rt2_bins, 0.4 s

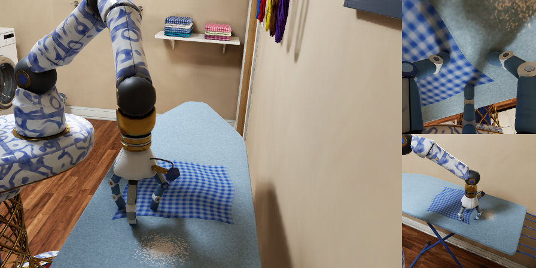R 77 -501 894, 0 0 -100, -98 20 0, 62, tips 0 -39 147, 34 19 146, -34 20 146. Camera -279 -1064 1358, 63 67 -39, 75 -66 7

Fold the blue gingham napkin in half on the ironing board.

0 129 129 128 128 128 128 223 128 129 129 127 128 129 128 128 130
